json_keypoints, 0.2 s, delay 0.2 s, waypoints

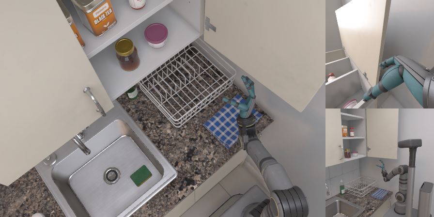R 423 -158 1370, 75 30 59, -1 -89 46, 81, tips 13 -8 104, 18 85 105, 4 86 106. Camera 125 277 2341, 38 -20 -91, -63 -77 -9
{"arm": {"points": [333.8, -194.2, 1299.0, 424.1, -113.8, 1347.0, 422.6, -202.9, 1393.7], "thumb": [12.9, -7.7, 104.1], "index": [17.6, 85.3, 105.5], "middle": [4.0, 86.4, 105.6]}}

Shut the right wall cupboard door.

{"arm": {"points": [329.4, -261.3, 1314.7, 403.3, -173.7, 1376.1, 399.0, -261.5, 1424.6], "thumb": [12.9, -7.5, 103.7], "index": [17.6, 86.1, 105.8], "middle": [4.0, 86.6, 105.6]}}
